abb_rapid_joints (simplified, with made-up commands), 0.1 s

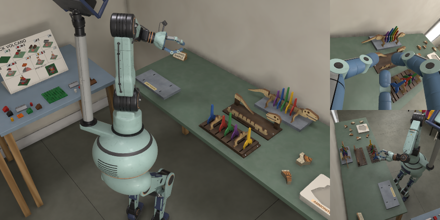R joints -22 -11 131 -80 81 -140, 358 -112 352, 37 -88 -29, -93 -38 -3, 22, tips 0 -19 147, 17 9 146, -17 9 146. Torso joints 214. Base. Camera -1141 -833 1282, 67 38 -64, 45 -89 -5
MoveAbsJ [-22.5,-10.7,130.5,-80.0,81.3,-140.0], v10, fine, tool0;
g_MoveTo 22.0;
Set_thumb [0.0,-18.9,146.8];
Set_index [16.6,9.4,146.4];
Set_middle [-16.5,9.4,146.4];
Set_torso [214.1];
Set_base [0.0,0.0,0.0];

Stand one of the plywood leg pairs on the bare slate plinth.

MoveAbsJ [-22.7,-11.7,129.4,-79.9,81.8,-141.6], v150, fine, tool0;
g_MoveTo 22.3;
Set_thumb [0.0,-18.6,146.9];
Set_index [16.8,9.7,146.5];
Set_middle [-16.8,9.7,146.5];
Set_torso [196.2];
Set_base [-0.1,-0.1,0.0];
